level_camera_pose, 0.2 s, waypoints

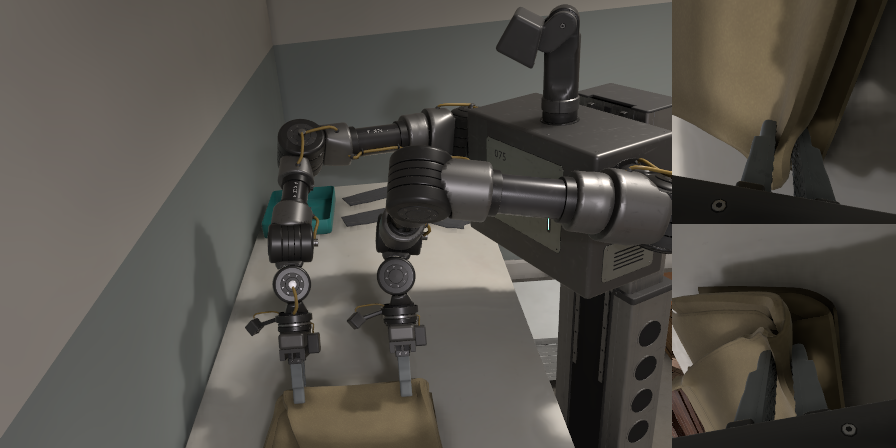R -160 803 944, -2 87 -50, 3 50 87, 14. L 38 804 938, -2 87 -49, 3 49 87, 15. Base. Camera 867, -5 43 90, 99 11 0
R460701486498587450503550587014 L509701484498587451503549587015 B500500500

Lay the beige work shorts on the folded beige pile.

R460701486499587450503550587018 L509701484498587451503549587018
